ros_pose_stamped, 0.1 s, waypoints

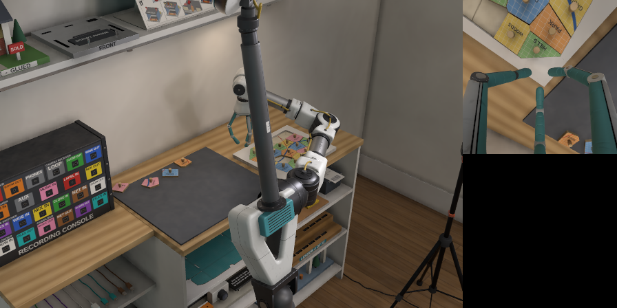R 585 -468 75, 0 0 -100, -12 99 0, 33, tips 0 -23 199, 20 11 199, -20 11 199. Base. Camera -839 1088 1332, 59 -61 -53, -72 -69 0
pose: {position: {x: 0.5851, y: -0.4682, z: 0.0747}, orientation: {x: -0.061, y: 0.998, z: -0.002, w: 0.001}}
gripper: {position: 0.0333}
thumb: {thumb_x: 0.0000, thumb_y: -0.0233, thumb_z: 0.1992}
index: {index_x: 0.0202, index_y: 0.0114, index_z: 0.1992}
middle: {middle_x: -0.0197, middle_y: 0.0115, middle_z: 0.1989}
base: {forward: 0.0000, left: 0.0000, turn_left: 0.000}

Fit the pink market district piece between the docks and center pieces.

pose: {position: {x: 0.6237, y: -0.3348, z: 0.0804}, orientation: {x: -0.061, y: 0.998, z: 0.000, w: 0.001}}
gripper: {position: 0.0335}
thumb: {thumb_x: 0.0000, thumb_y: -0.0225, thumb_z: 0.1991}
index: {index_x: 0.0197, index_y: 0.0113, index_z: 0.1992}
middle: {middle_x: -0.0189, middle_y: 0.0110, middle_z: 0.1989}
base: {forward: 0.0001, left: -0.0008, turn_left: 0.000}
